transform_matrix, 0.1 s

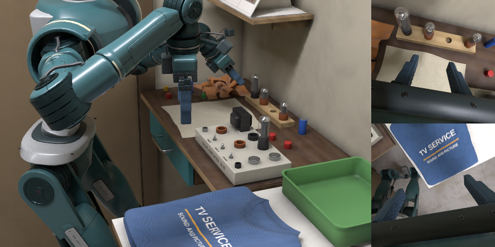R 330 -330 1119, 0 1 -100, 16 -99 -1, 110. L 423 374 934, 58 27 -77, 42 -91 -1, 54. Base. Camera 457 -1409 1567, -10 91 -41, 99 11 -1
right matrix: 0.987 0.163 0.002 0.330 0.163 -0.987 0.010 -0.330 0.004 -0.009 -1.000 1.119; gripper: 0.110
left matrix: 0.702 0.417 0.578 0.423 0.317 -0.909 0.271 0.374 0.638 -0.007 -0.770 0.934; gripper: 0.054
base: 0.000 0.000 0.000

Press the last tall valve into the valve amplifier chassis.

left matrix: 0.701 0.418 0.578 0.427 0.317 -0.909 0.272 0.395 0.638 -0.008 -0.770 0.931
